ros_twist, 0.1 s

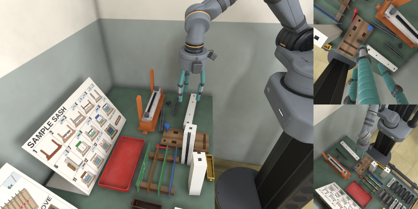R 457 -26 1007, 2 -1 -100, 96 -28 2, 69. Base. Camera 478 600 1468, 14 -76 -64, -99 -15 -3

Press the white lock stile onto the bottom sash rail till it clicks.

twist: {linear: {x: -0.048, y: 0.235, z: 0.003}, angular: {x: 0.03, y: -0.01, z: -0.15}}
gripper: {position: 0.069}
cmd_vel: {linear: {x: 0.000, y: 0.000}, angular: {z: 0.00}}
